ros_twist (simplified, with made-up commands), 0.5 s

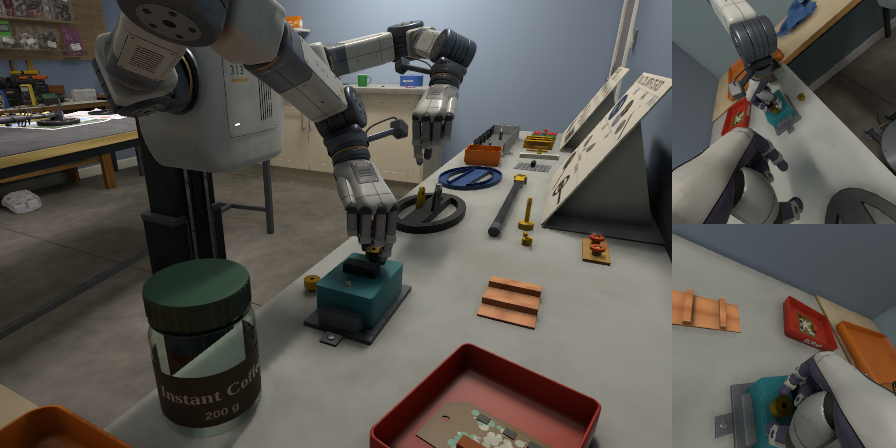R 470 -155 78, -1 -1 -100, 77 -63 0, 20, tips 14 22 124, 15 71 126, 6 44 74, -10 41 65, -22 40 58. L 459 119 173, 0 0 -100, 0 100 0, 21, tips 15 -22 124, 15 -72 125, 7 -43 74, -10 -41 66, -21 -39 60. Camera 708 -725 354, -44 82 -35, 88 47 -1

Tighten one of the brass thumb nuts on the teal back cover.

right_twist: {linear: {x: 0.000, y: 0.000, z: 0.000}, angular: {x: 0.00, y: 0.00, z: 0.00}}
right_gripper: {position: 0.008}
right_thumb: {thumb_x: 0.002, thumb_y: 0.021, thumb_z: 0.001}
right_index: {index_x: 0.000, index_y: -0.012, index_z: 0.001}
right_middle: {middle_x: 0.000, middle_y: 0.000, middle_z: 0.000}
right_ring: {ring_x: 0.000, ring_y: 0.000, ring_z: 0.000}
right_little: {little_x: 0.001, little_y: -0.001, little_z: 0.003}
left_twist: {linear: {x: 0.000, y: 0.000, z: 0.000}, angular: {x: 0.00, y: 0.00, z: 0.00}}
left_gripper: {position: 0.021}
left_thumb: {thumb_x: 0.000, thumb_y: 0.000, thumb_z: 0.000}
left_index: {index_x: 0.000, index_y: 0.000, index_z: 0.000}
left_middle: {middle_x: 0.000, middle_y: 0.000, middle_z: 0.000}
left_ring: {ring_x: 0.000, ring_y: 0.000, ring_z: 0.000}
left_little: {little_x: 0.000, little_y: 0.000, little_z: 0.000}
